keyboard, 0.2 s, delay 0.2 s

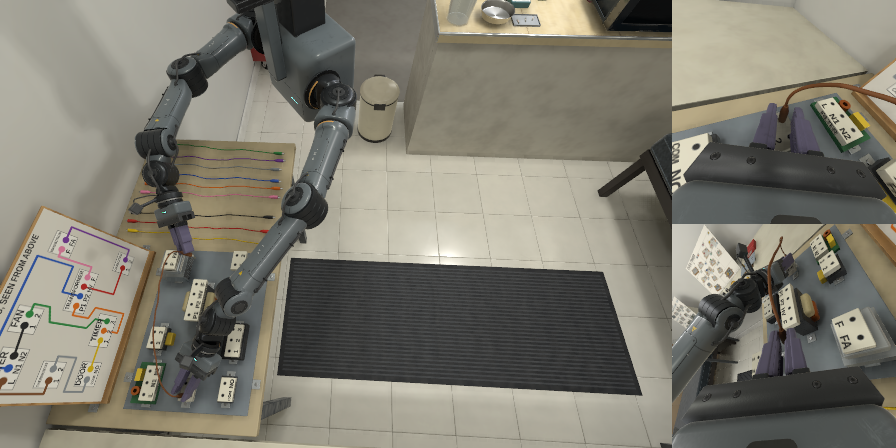R -415 823 328, 26 50 -82, -85 52 4, 10. L -400 934 -18, -46 44 -77, -86 0 52, 22. Base. Camera 986, -1 90 44, 100 1 0

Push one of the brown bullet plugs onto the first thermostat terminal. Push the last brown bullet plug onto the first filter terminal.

R> x10 L> d4 r7 w6
